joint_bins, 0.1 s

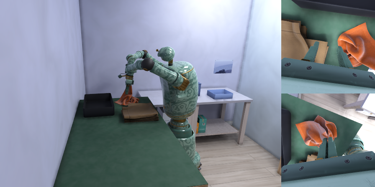R joints 150 53 -121 119 -95 102 -97, 439 -244 204, 0 0 -100, -83 -55 0, 3. L joints 135 8 -113 96 -93 81 -127, 508 -9 156, 18 -1 -98, -7 -100 0, 51. Torso joints 212. Base. Camera 689 1661 677, -17 -94 -30, -98 18 1

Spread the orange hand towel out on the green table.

124 133 131 133 123 130 132 8 125 121 128 119 127 126 124 118 128 128 128 128
